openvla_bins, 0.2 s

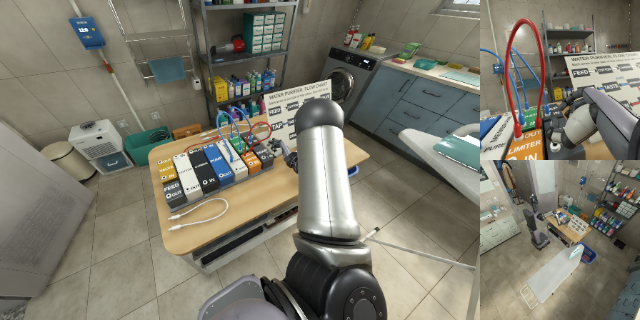R 115 -50 698, -84 3 55, 21 -90 38, 10, tips 14 24 90, 14 55 92, 5 37 62, -8 34 56. Base. Head -28 48. Camera 1373, 0 -67 -74

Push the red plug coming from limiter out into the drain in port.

124 123 133 129 110 108 31 128 128 128 128 128 128 128 128 128 128 128 128 128 128 128 128 128
